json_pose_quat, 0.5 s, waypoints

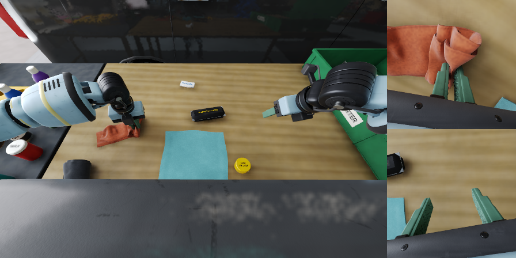R 468 -287 140, 42 7 -91, 18 -98 1, 65. L 486 244 30, 4 6 -100, 26 -97 -4, 10. Base. Head 0 58. Camera 164 0 517, 53 0 -85, 0 -100 0
{"right": {"position": [0.468, -0.287, 0.140], "rotation": [0.014, -0.972, -0.087, -0.217], "gripper": 0.065}, "left": {"position": [0.486, 0.244, 0.030], "rotation": [0.025, -0.991, -0.129, -0.023], "gripper": 0.010}, "base": [0.000, 0.000, 0.000], "head": [0.002, 1.010]}

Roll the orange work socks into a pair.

{"right": {"rotation": [0.017, -0.974, -0.081, -0.213]}, "left": {"position": [0.495, 0.215, 0.034], "rotation": [-0.022, -0.991, -0.131, -0.029], "gripper": 0.008}, "base": [-0.001, 0.000, 0.000]}
